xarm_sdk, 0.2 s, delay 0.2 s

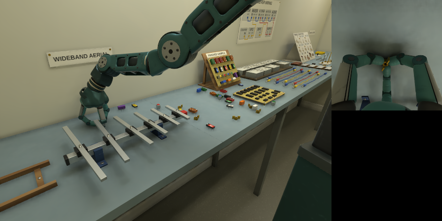R 482 387 0, 0 0 -100, -22 -98 0, 10, tips 0 -16 138, 10 6 138, -11 6 138. Base. Camera -196 384 368, 83 -34 -44, -38 -92 0
arm.set_servo_cartesian([481.9, 387.0, -0.4, 180.0, -0.1, -12.8])
arm.set_gripper_position(57)
arm.move_thumb(0.0, -15.8, 137.7)
arm.move_index(10.3, 5.9, 137.9)
arm.move_middle(-10.5, 6.1, 137.9)
base.move(0.0, 0.0, 0.0)

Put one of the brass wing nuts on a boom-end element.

arm.set_servo_cartesian([481.9, 387.0, 2.7, 179.9, 0.0, -12.8])
arm.set_gripper_position(0)
arm.move_thumb(0.0, -9.4, 132.9)
arm.move_index(3.1, 1.8, 132.0)
arm.move_middle(-3.2, 1.9, 131.3)
base.move(0.2, 0.0, 0.0)
